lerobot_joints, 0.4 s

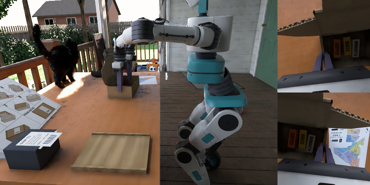R joints 101 13 -110 79 -80 73 -120, 521 -38 59, 7 0 -100, 6 -100 0, 9. L joints 100 38 -108 95 -86 75 -120, 506 187 58, 7 0 -100, 7 -100 1, 9. Torso joints 274. Base. Camera 127 1146 413, 25 -90 -35, -97 -25 -5
{"right_j1.pos": 100.6, "right_j2.pos": 12.6, "right_j3.pos": -109.6, "right_j4.pos": 79.2, "right_j5.pos": -79.8, "right_j6.pos": 73.4, "right_j7.pos": -119.7, "right_grip.pos": 7, "left_j1.pos": 100.4, "left_j2.pos": 37.7, "left_j3.pos": -108.5, "left_j4.pos": 94.8, "left_j5.pos": -85.8, "left_j6.pos": 75.2, "left_j7.pos": -120.4, "left_grip.pos": 7, "t1.pos": 274.5, "forward.pos": 0.0, "left.pos": 0.0, "turn_left.pos": 0.0}

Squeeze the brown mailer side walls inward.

{"right_j1.pos": 100.2, "right_j2.pos": 12.6, "right_j3.pos": -109.7, "right_j4.pos": 79.2, "right_j5.pos": -80.2, "right_j6.pos": 73.0, "right_j7.pos": -119.3, "right_grip.pos": 26, "left_j1.pos": 100.3, "left_j2.pos": 37.5, "left_j3.pos": -108.8, "left_j4.pos": 94.7, "left_j5.pos": -86.1, "left_j6.pos": 75.0, "left_j7.pos": -120.6, "left_grip.pos": 26, "t1.pos": 274.9, "forward.pos": 0.0, "left.pos": -0.1, "turn_left.pos": 0.0}
